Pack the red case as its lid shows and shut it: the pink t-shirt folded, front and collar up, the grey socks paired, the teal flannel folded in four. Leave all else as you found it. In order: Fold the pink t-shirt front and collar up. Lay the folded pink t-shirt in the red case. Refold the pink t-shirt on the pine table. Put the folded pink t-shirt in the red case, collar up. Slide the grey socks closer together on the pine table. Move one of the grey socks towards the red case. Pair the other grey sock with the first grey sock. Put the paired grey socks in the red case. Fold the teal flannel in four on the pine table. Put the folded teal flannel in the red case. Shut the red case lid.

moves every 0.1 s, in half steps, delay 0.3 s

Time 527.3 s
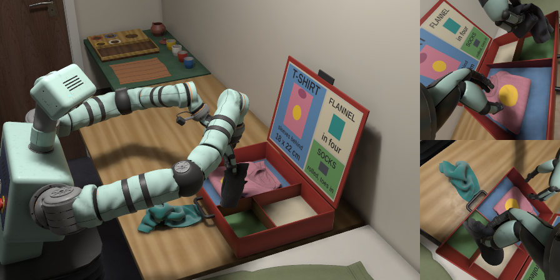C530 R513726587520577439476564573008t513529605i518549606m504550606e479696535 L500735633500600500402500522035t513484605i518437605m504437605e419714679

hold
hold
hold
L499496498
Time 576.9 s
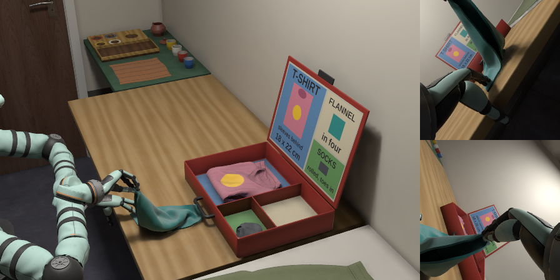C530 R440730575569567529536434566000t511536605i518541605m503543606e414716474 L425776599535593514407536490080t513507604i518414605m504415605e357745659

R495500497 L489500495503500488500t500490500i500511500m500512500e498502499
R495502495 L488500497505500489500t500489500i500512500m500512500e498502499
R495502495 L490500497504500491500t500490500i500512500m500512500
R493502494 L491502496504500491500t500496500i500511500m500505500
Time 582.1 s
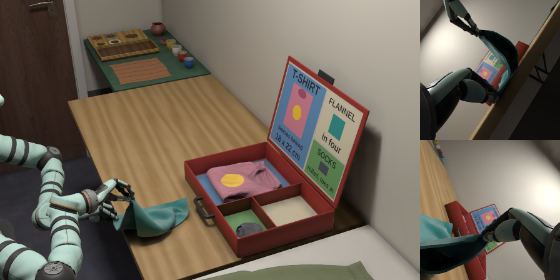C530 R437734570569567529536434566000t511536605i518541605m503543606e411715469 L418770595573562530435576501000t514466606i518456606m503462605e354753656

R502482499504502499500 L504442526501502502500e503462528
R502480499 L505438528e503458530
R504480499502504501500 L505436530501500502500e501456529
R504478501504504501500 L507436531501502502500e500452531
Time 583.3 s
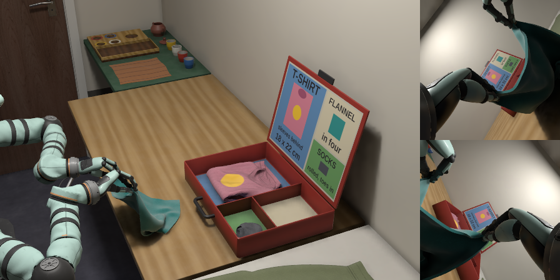C530 R440726569570566529540431561000t511536605i518541605m503543606e410711468 L422740609571564529432573505000t514466606i518456606m503462605e354732670

hold
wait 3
R494492507499502504500 L493484511498500506500
R490484516497502510500 L488468522497500510500
R485476527496504514500 L483450535495502513500
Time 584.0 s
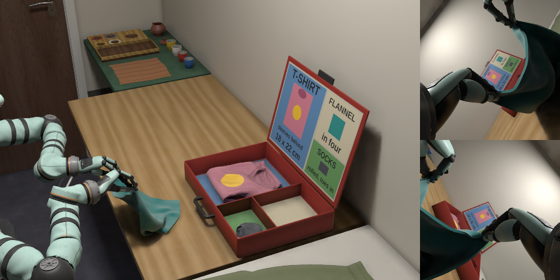C530 R440726569570566529540431561000t511536605i518541605m503543606e410711468 L422740609571564529432573505000t514466606i518456606m503462605e354732670

R481470534496504515500 L478434546494502517500e470434544
R478466538495504517500 L476424552495502517500e464422544
R476462535497504518500 L475422549495502517500e459424539
R479462526497504518500 L478428538493502519500e461432529
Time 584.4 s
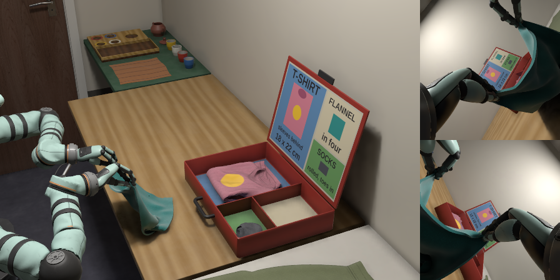C530 R437722575564573526547437561000t511536605i518542605m503543607e415710476 L418730616564572526425566504000t514466606i518456606m503462605e349723677

R481466516495504517500 L483438527494502517500e471442515
R483468504496502515500 L482450512496500515500
R481468493495500513500 L481462501496500514500
R477466486495500511500 L477466494495500513500
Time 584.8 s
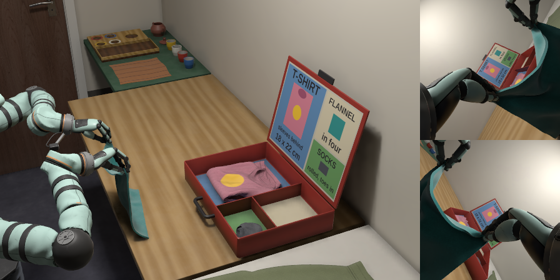C530 R433715580554581522557445561000t511536605i518542605m503543607e419703486 L414715625555581522417556502000t514466606i518456606m503462605e341708683

R473466485495500511500 L471468492495500513500
R471470484495500511500 L468470490495500511500
R473474485495500511500 L470474490496498509500
R478478488495500511500 L477480492497500510500
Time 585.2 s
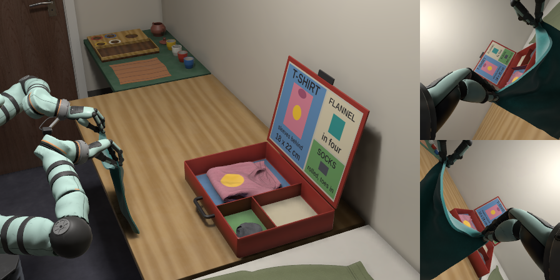C530 R428709578546587519562453563000t511536605i518542605m503543607e417696486 L409708625546587519412547501000t514466606i518456606m503462605e339699683

R486484492496500509500 L483486494497500510500
R493490496
hold
hold
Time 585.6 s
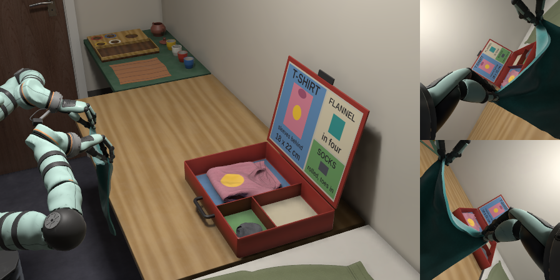C530 R423705576540590516565460564000t511536605i518542605m503543607e416691485 L403705623540590516409540499000t514466606i518456606m503462605e338693683

hold
hold
hold
hold
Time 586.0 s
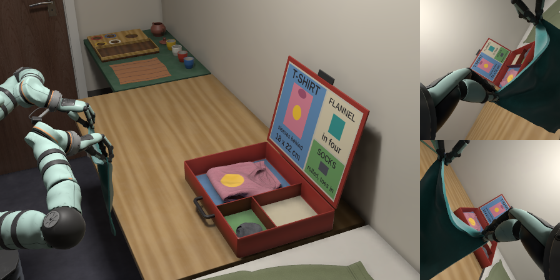C530 R423704575539591516565460564000t511536605i518542605m503543607e416690485 L403705623539591516408540499000t514466606i518456606m503462605e338693683

L499496498
hold
hold
hold
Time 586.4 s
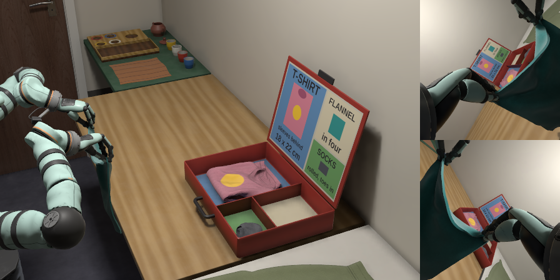C530 R423704575539591516565460564000t511536605i518542605m503543607e416690485 L403704623539591516408540499000t514466606i518456606m503462605e338693683

hold
hold
hold
hold
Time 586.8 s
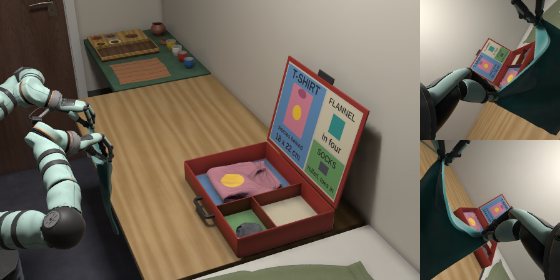C530 R423704575539591516565460564000t511536605i518542605m503543607e416690485 L403704623539591516408540499000t514466606i518456606m503462605e338693682

hold
hold
hold
hold
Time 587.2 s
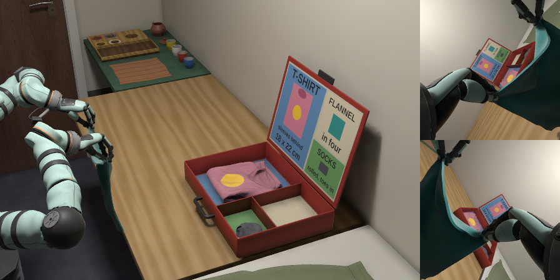C530 R423704575539591516565460564000t511536605i518542605m503543607e416690485 L403704623539591516408540499000t514466606i518456606m503462605e338693682

hold
hold
hold
hold
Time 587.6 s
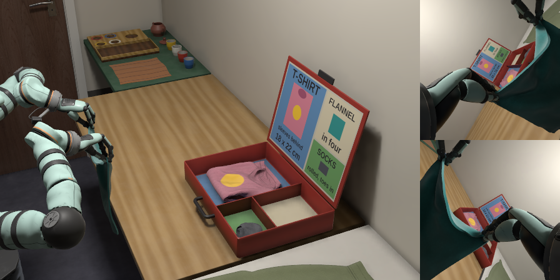C530 R423704575539591516565460564000t511536605i518542605m503543607e416690485 L403704623539591516408540499000t514466606i518456606m503462605e338693682

hold
hold
hold
hold
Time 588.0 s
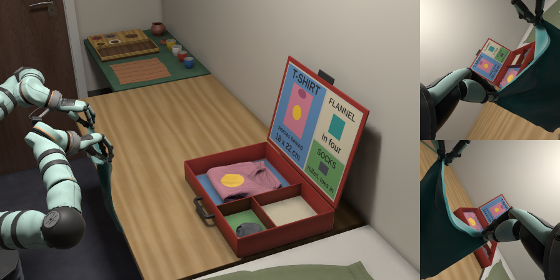C530 R423704575539591516565460564000t511536605i518542605m503543607e416690485 L403704623539591516408540499000t514466606i518456606m503462605e338693682

hold
hold
hold
hold
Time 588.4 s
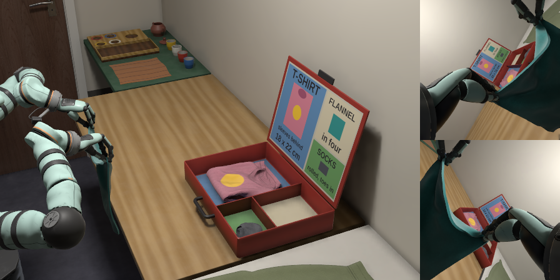C530 R423704575539591516565460564000t511536605i518542605m503543607e416690485 L403704623539591516408540499000t514466606i518456606m503462605e338693682

hold
hold
R498508499 L496508499
R499520498 L496520501
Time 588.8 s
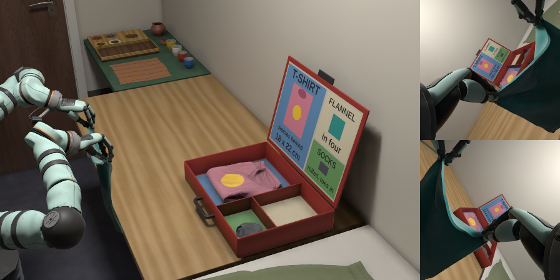C530 R423704575539591516565460564000t511536605i518542605m503543607e416690485 L403704623539591516408540499000t514466606i518456606m503462605e338693682

R499532496 L497532503
R502542494 L497544505
R502550494 L497550505
R502552494 L497552505
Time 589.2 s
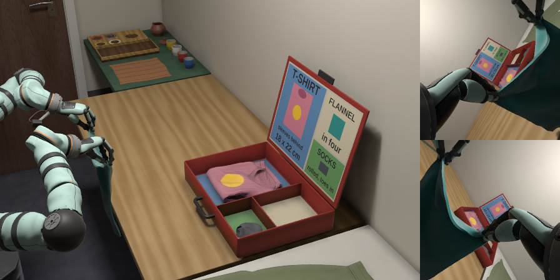C530 R423709575539591516565460564000t511536605i518542605m503543607e416693484 L403709623539591516408540499000t514466606i518456606m503462605e338695683

R502546494 L498546506
R503536497 L499536504
R506524502499500502500 L505522505
R512514503 L511514507499500502500
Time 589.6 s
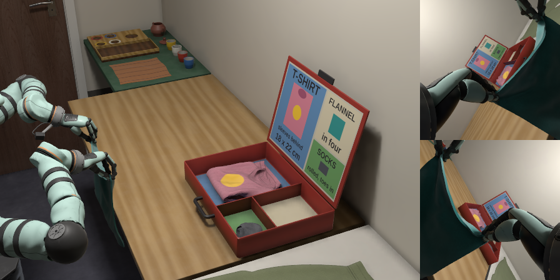C530 R424721574539591516565460564000t511536605i518542605m503543607e417700482 L403721624539591516408540499000t514466606i518457606m503462605e336703685

R521510507 L520510509
R528508511 L528508511
R534506513 L533506515
R538506514499500502500 L535506515
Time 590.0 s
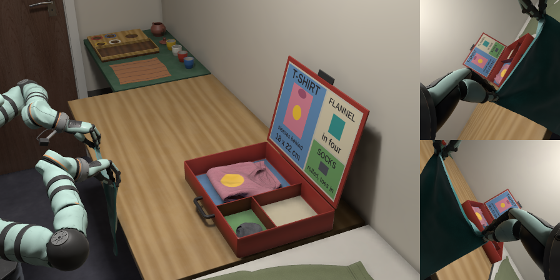C530 R427725575538591516566461565000t511536605i518542605m503543607e417704482 L406725626538591516408539499000t514466606i518457606m503462605e336707686

R536506513 L535506515500500500500
R534506513 L533508515
R533510515 L531510514499500502500
R533510515499500502500 L532510512
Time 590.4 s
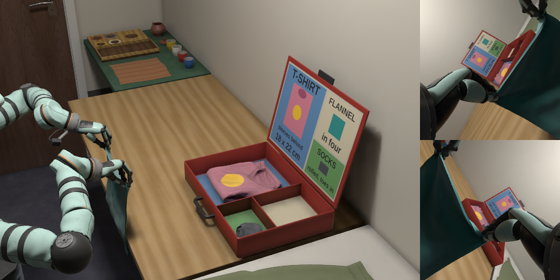C530 R436727578537591516566462565000t511536605i518542605m503543607e418707483 L414727630538591516408539499000t514466606i518457606m503462605e338711685

R532512512 L534512513498500501500
R532514512499500502500 L534512513
R533514515 L531514514500500500500
R533512515 L531514514499500502500
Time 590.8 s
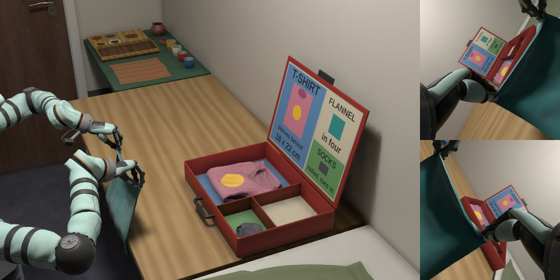C530 R444731581536592515566463565000t511536605i518542605m503543607e419710486 L422731633536592515407537498000t514466606i518457606m503462605e340714684

R529514514499500502500 L530512512
R528514511 L528512511
R526514511499500502500 L528514511500500500500
R526516511 L528516511499500502500
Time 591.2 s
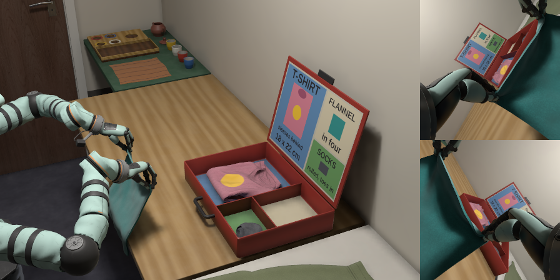C530 R451735585535593515567465565000t511536605i518542605m503543607e420714489 L430734636535593514406535498000t514466606i518457606m503462605e342717683

R528518511499500502500e504508517 L528518511499500502500
R528518511 L528518511499500502500
R524516510498500501500 L524516510499500502500
R520514509 L520514509
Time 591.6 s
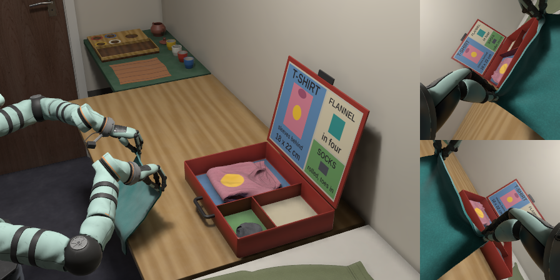C530 R458739587533593514568466565000t511536605i518542605m503543607e421716492 L437739639533593514406534498000t514466606i518457606m503462605e344719681

R515508506499502502500 L514510508500500500500
R508504502 L509506504499500502500
R502500501
hold
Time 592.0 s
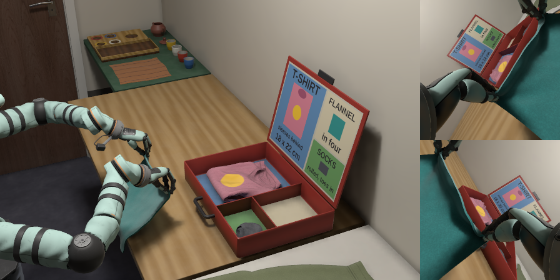C530 R463743589532594513568468565000t511536605i518542605m503543606e421717495 L442743641532594514405533498000t514466606i518457606m503462605e346721679

hold
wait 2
R503498503 L504498501
R511500505 L509498504
R519502507 L517500506
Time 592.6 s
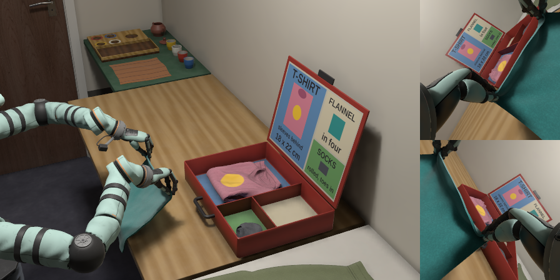C530 R464743590532594513569468565000t511536605i518542605m503543606e421718495 L442743641531594513405532498000t514466606i518457606m503462605e347721679

R524502510 L526502511
R530504512 L530504512
R532504512 L531504514
R530502512 L529504514
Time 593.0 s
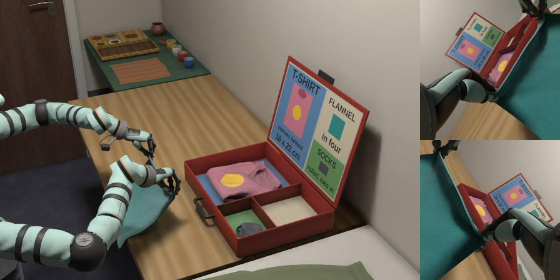C530 R467744591532594513569468565000t511536605i518542605m503543606e422719498 L446744643531594513405532498000t514466606i518457606m503462605e349722677

R526502511 L526502511
R518500509 L519500507
R511500505 L511500505501500498500
R506498502 L503498503
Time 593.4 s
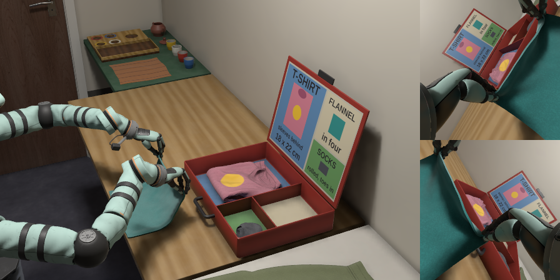C530 R475746594532594513569468565000t511536605i518542605m503543606e422719503 L453746646531594513405531498000t514466606i518457606m503462605e352723674

L500496500
hold
hold
hold
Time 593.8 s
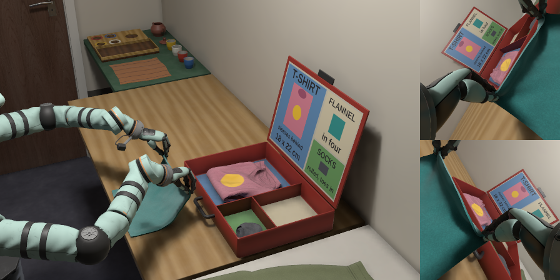C530 R477746595532594513569468565000t511536605i518542605m503543606e422720504 L456746647532594513405532498000t514466606i518456606m503462605e353723673

hold
hold
R497496497
hold
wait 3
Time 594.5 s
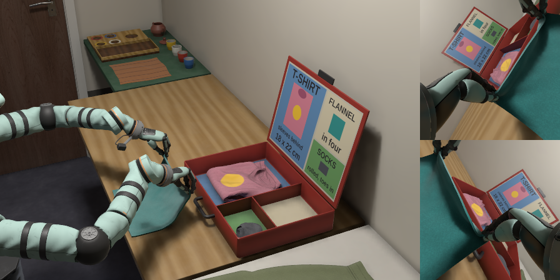C530 R477746595532594513569468565000t511536605i518542605m503543606e422720504 L456746647532594513405532498000t514466606i518456606m503462605e353723673

R492498498 L490498497
R483498494501500498500 L483498494501500498500
R474498489503500497500 L476498490501500496500
R469498486503500497500 L468498488502500494500
R463502484501498496500 L461502484502500494500
R459502483501500496500 L459502483503500497500
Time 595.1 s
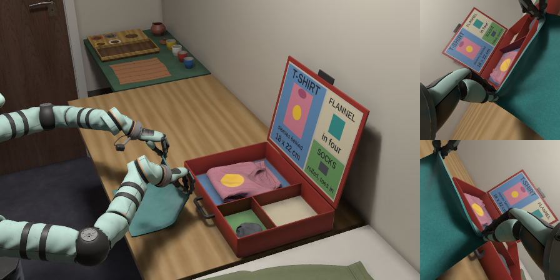C530 R475746594533593513568467565000t511536605i518542605m503543606e422721501 L454746646533594513406533498000t514466606i518456606m503462605e351724675

R458504485501500496500 L461504484503500497500
R463504484501500496500e495504480 L463504484501500496500
R467504485502500494500e494506482 L466504487501500496500
R468504488502500494500e496510484 L468506488502500494500
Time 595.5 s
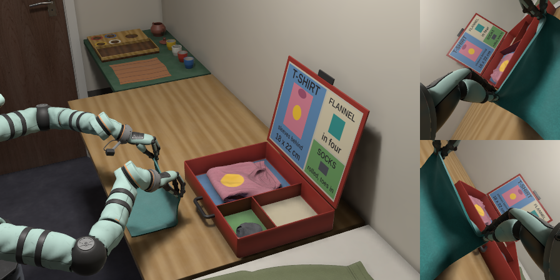C530 R467747591536592515567463565000t511536605i518542605m503543606e421723495 L446747643536592515407537499000t514465606i518456606m503462605e346726678

R470508488503500495500e495514486 L470508488502500494500
R472508489503502495500 L470508488502498494500
R470508488503502495500 L472508489503498495500
R470510488503500495500 L472510489503500495500
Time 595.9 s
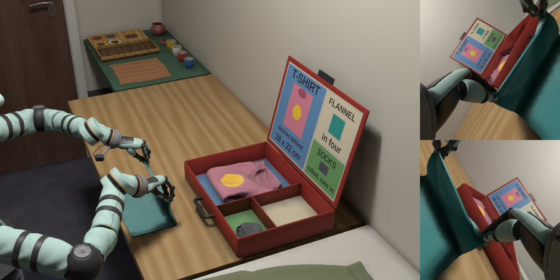C530 R460749588540590516565459564000t511536605i518542605m503543606e420724491 L439749640540590516409541499000t514465606i518456606m503462605e342730680

R474512489502500494500 L474510489502500494500e486512505
R476512490502502494500 L474512489502498494500e489512503
R475512492503502495500 L476514490502498494500
R476512490503500495500 L476514490502500494500
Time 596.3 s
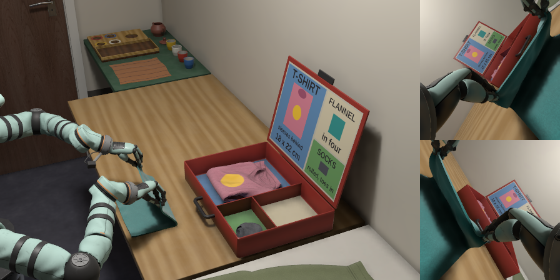C530 R454752585544588518564455562000t511536605i518542605m503543606e418728488 L433752638544588518411545499000t514465606i518456606m503462605e339733681

R476514490503500495500 L476514490502500494500
R476516490503502495500 L475516492501498496500
R477516492502502494500 L477516492501498496500
R479514493 L482512491502500494500
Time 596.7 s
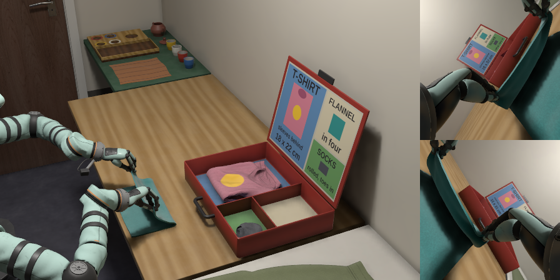C530 R450755583548586520562451561000t511536605i518542605m503543606e416732485 L428755635548585520413549499000t514465606i518456606m503462605e336737682

R485510494503500497500 L485510494
R491504496503500497500 L489506495501498498500
R494500498 L495500497501498498500
hold
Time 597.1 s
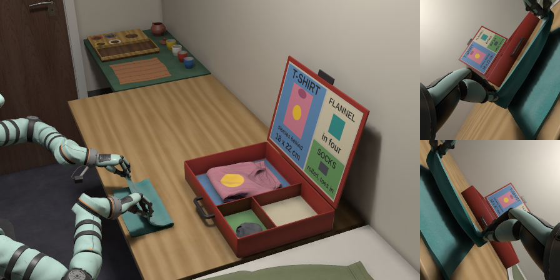C530 R445759582550584521561448560000t511536605i518542605m503543606e414736483 L424759634551583521415552499000t514465606i518456606m503462605e333741682

hold
hold
hold
R493502496503502495500 L492502498502500494500
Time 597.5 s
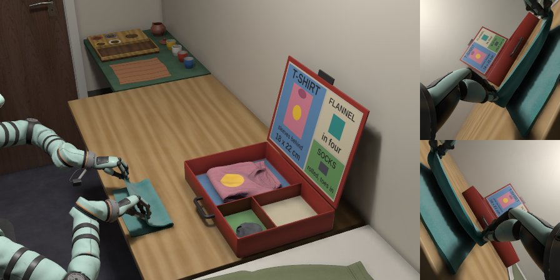C530 R445760581551583521561447559000t511536605i518542605m503543606e414737483 L423759633552583521415553498000t514465606i518456606m503462605e333742681

R487508495507502489500 L486508496503498488500
R481516493507502487500e487526495 L481516493504498486500
R477520492508504486500e485530494 L477520492504498485500t505459474
R477520492508504484500 L477520492506498483500
R477518492508502486500 L479518493506496483500
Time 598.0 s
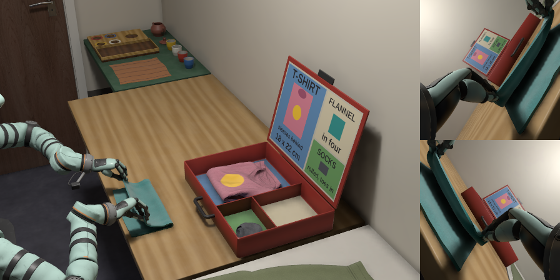C530 R443762580556579524558442557000t511536605i518542605m503543606e412741482 L421762633557579523419559498000t514465606i518457606m503463605e330746681

R482514491507502487500 L481516493504498486500
R485512494507502489500 L485510494501498488500
R487510495506502491500 L487508495503498490500
R489508495506502491500 L487510495503498490500e493510496
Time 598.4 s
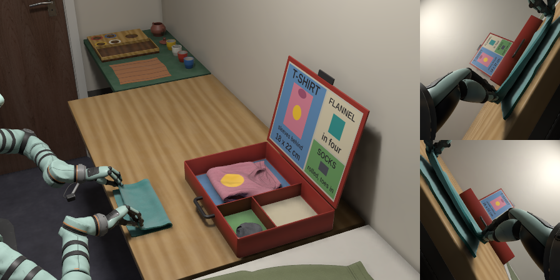C530 R438766579565571527553432552000t510536605i518542605m503543607e408748481 L417766631565571527426568499000t514465606i518457606m503463605e325752679

R489506495506502491500m502483490 L489508495503498490500
R488506497504502491500 L491504496503498490500
R492504498504500491500 L493502496501498490500
R496500499504500493500 L494502498502500492500
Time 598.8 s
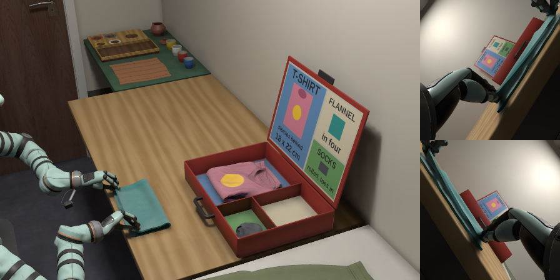C530 R436768578570566529549427548000t510536605i518542605m503543607e405752480 L414768630570565529432573499000t514465606i518457606m503463605e323755678

hold
hold
hold
R498496499t507537478i496476485m501486491 L500496500t504463478i497524486m501510493
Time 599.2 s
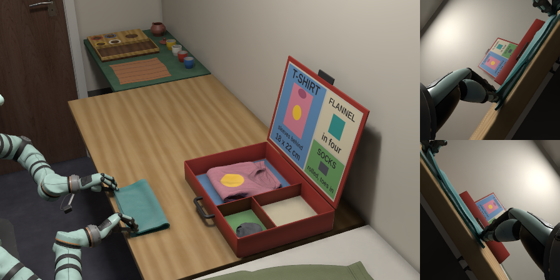C530 R435769578573562530546424546000t511536605i518542605m503543607e404754480 L414769630573561530436577500000t514465606i518457606m503463605e322757677

R500494500t504518491i498491494m500496495 L500492500t501481490i499510495m500498497
R501492502t502494498i499508499m500509498 L502492499t499504498i500491500m500488500
R501492502t502485500i500516501m500513499 L502492499t498513499i499487500m500485501
R501492502t504484499i500514500m501512500 L502492499t498515499i499487499m500483501
R501490502m501506500 L502492501t499511500i499492499
